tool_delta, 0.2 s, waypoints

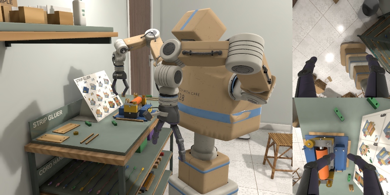R -171 374 1617, 0 100 0, -95 0 30, 31, tips 0 -24 146, 0 23 146. L 66 360 768, 0 100 0, -54 0 84, 126, tips 0 75 146, 0 -74 147. Base. Camera 1354, 0 24 97, 100 1 0

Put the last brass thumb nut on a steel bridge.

R501500500500500500499t500500500i500500500 L501500500500500500500 B529527529
